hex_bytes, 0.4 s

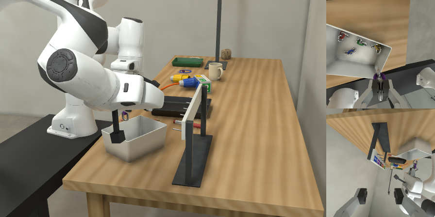R -69 335 907, 46 57 68, -88 20 43, 48. L -124 434 1233, -7 97 -24, -35 -25 -90, 7. Camera 639, 0 35 94, 100 1 0

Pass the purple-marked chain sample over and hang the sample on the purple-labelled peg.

7E39948728B34598F6666961A965B182EB239AFFFF
